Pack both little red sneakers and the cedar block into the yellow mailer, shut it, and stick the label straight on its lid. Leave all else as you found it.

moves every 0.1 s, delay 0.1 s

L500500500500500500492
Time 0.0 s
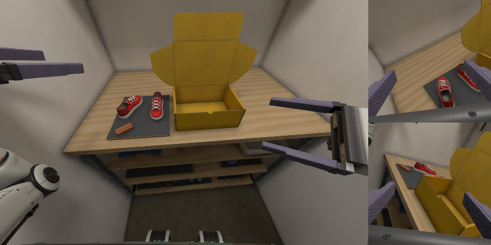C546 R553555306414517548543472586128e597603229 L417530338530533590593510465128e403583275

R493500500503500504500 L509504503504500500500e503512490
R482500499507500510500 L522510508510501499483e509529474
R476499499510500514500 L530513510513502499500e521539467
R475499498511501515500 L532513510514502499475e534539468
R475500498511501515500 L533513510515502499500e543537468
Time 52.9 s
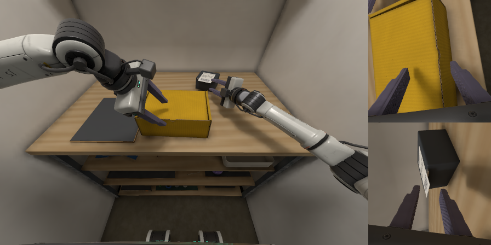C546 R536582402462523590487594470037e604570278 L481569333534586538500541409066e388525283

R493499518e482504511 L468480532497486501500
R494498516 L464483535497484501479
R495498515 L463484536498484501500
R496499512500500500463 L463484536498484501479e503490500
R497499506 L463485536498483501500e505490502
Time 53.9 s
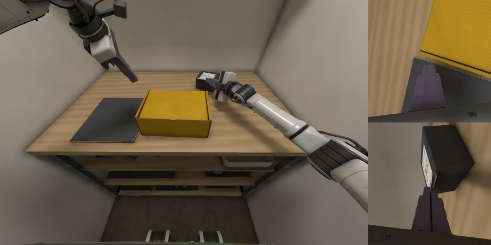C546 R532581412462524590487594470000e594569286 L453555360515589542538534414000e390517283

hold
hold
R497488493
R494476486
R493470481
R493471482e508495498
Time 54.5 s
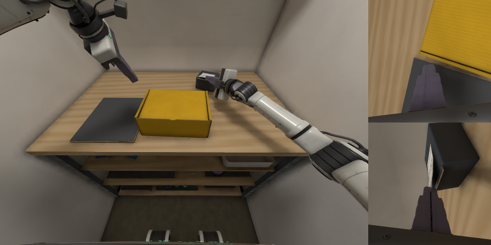C546 R531576409462523590487594470000e595569285 L453555360515589542537535414000e390517283

R492469480e509493498
R491466476500499500500e510492498
R491466472500498500500e511492497
R489467468500497500500e511491497
R485474465500496500500e510493496
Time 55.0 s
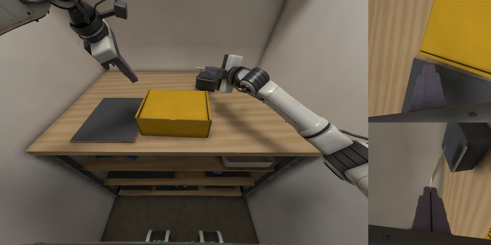C546 R526558396461524589487594469000e601566283 L453555360515589542537535414000e390517283

R480484462500494500500e509497495
R476495460500492500500e508502493
R472502458500491500500e507506492
R471506456500491500500e505507492
R470507455500490500500e503506493
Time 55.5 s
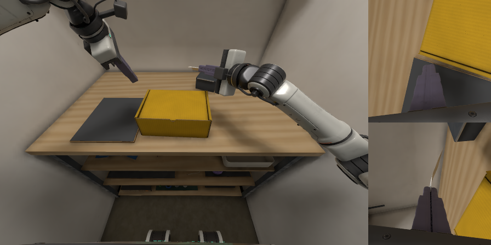C546 R515551375451524584491594468000e605566280 L453555360515589542537535414000e390517283

R470508456500490500500e502507493
R470508456500490500500e500508495
R470507456500490500500e498509496
R472507459500491500500e497508498
R483504474500494500500e498504499
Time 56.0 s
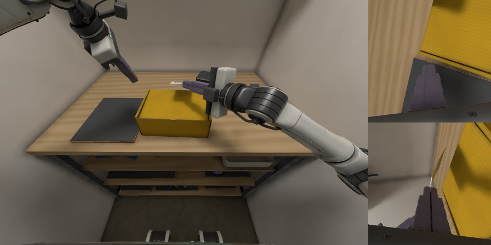C546 R499555350437523574497595468000e606570277 L453555360515589542537535414000e390517283

R494502491
hold
hold
hold
hold
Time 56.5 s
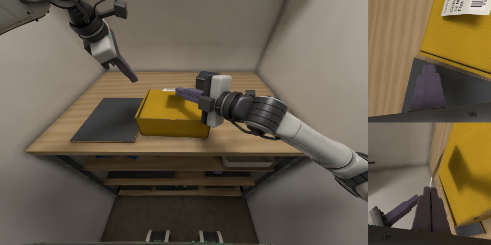C546 R495556343433523571499595468000e605572276 L453555360515589542537535414000e390517283

R500510500
R500520500e498516489
R500523499e495521486
R500520499e497518487
R500517497e498515488
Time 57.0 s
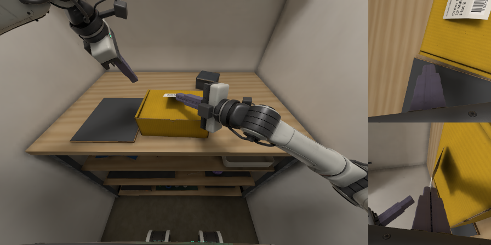C546 R495563343433523571499595468000e604577273 L453555360515589542537535414000e390517283

R500514496e497514489
R500513496e497513489
R500512497500500500512e497512489
R499508498
R500503499
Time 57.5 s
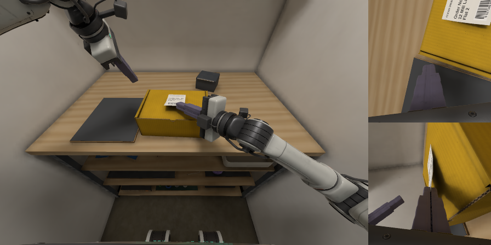C546 R495571341433523571499595468000e603585266 L453555360515589542537535414000e390517283

hold
hold
R500500500
hold
hold
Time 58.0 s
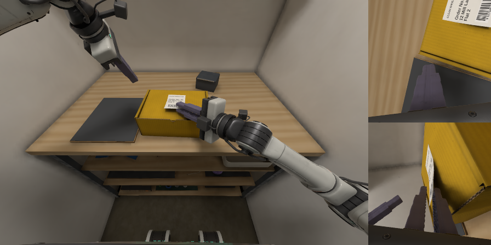C546 R494572341433523571499595468012e603585266 L453555360515589542537535414000e390517283

hold
R508500492 L521508502
R515498484e513501483 L542515504
R519490485e512500485 L552518504
R519482492499501500509 L550518504
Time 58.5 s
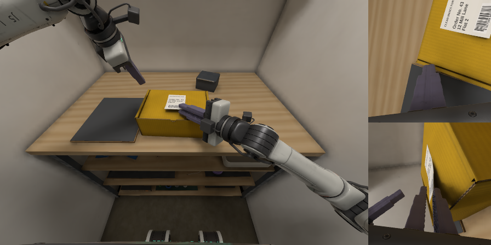C546 R498571338433523571499595468012e606586262 L462558361515589542537534414000e395517287

R522482508496506499500 L549518504
R526486524493512497519 L548518504
R529489532492515496500 L538518503
R530491533491516496527e491485526 L526519502
R530492533491516496500e490483526 L513520501
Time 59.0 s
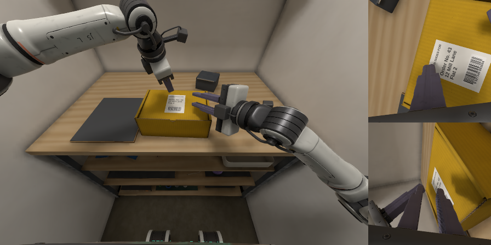C546 R511563344445532577497591460031e606581267 L487568363515590542537534414000e413519297

R530492533491516496510e488483526 L504520500
R530493533491516496500e486482526 L500513500
R528493530492515496500e487482523 L499503499e498498499
R518496518495510498500 L499496494
R506498506499504499500 L499490487
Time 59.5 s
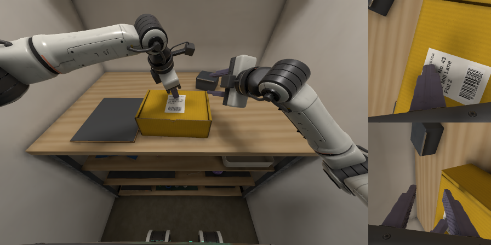C546 R526559361470547583490585448050e600571281 L491575363515589543538535414000e415522299

L499492479
L499500476
L498508483
L499511493
L500508498
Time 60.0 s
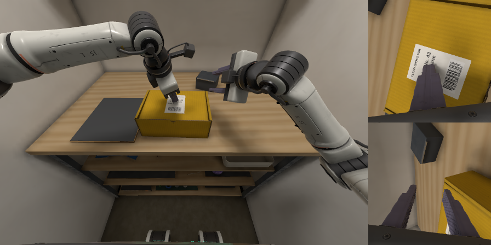C546 R529558364475550583488584446050e599570282 L491574354515589543538535414000e411520297

L500502498
L500496493
L499490487
R500500500 L499492480
L499500476
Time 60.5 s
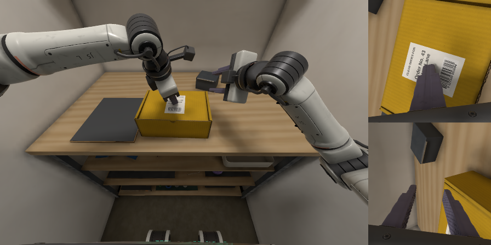C546 R529559363475550583488584446050e599570282 L490573350515589543537535414000e410519296

L499508483
L500511493
L500509498
L499501500500500500511
L493487500
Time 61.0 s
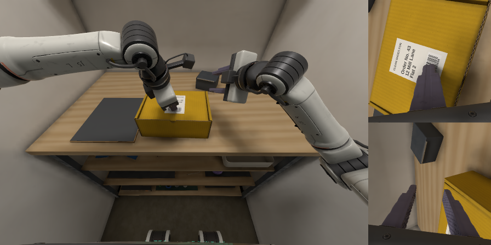C546 R529559364475550583488584446050e599570282 L490575343515589543538535414000e407520295

L484471500499500500536
L474461501
L467459502500500500540
L464458503500500500524
L466461502e481486482
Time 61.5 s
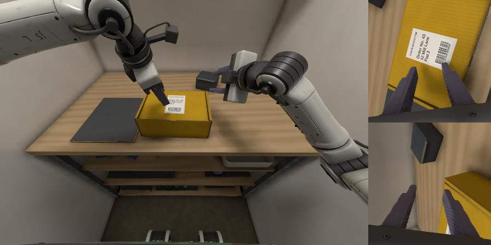C546 R529559364475550583488584446050e599570282 L480560343515589543538535414054e400515290

L479476501
hold
L500500501
hold
hold
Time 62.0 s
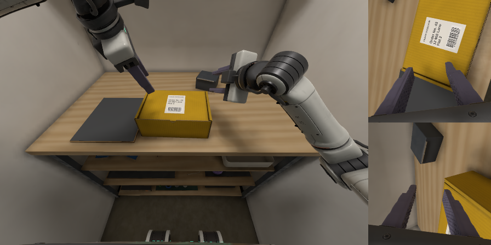C546 R529559364475550583488584446050e599570282 L470549344516589542538534414059e395511285

hold
hold
hold
hold
hold
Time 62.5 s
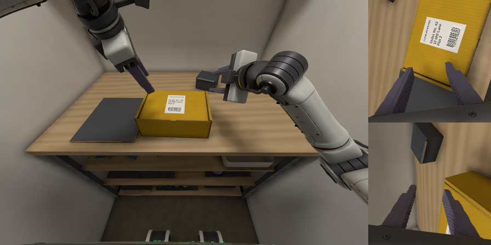C546 R529558364475550583488584446050e599570282 L470550344515589542538534414059e395511285

hold
hold
hold
hold
hold
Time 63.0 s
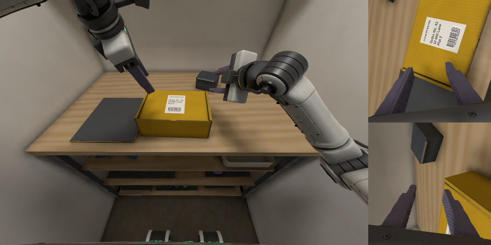C546 R529558364475550583488584446050e599570282 L470550344515589542538534414059e395511285

done
